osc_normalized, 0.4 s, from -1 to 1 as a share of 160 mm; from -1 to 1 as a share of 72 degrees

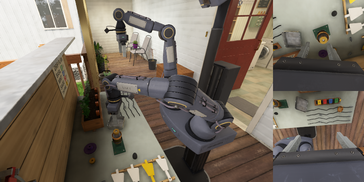R 391 -335 484, 0 0 -100, 0 -100 0, 110. L 518 -3 213, 0 0 -100, 42 91 0, 53. Base. Camera 568 536 690, -26 -83 -50, -95 31 -3

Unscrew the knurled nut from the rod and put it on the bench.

[0.000, 0.000, 0.000, 0.000, 0.000, 0.000, -1.00, 0.084, 0.093, -0.268, -0.002, -0.004, 0.083, 0.19, 0.000, 0.000, 0.000]
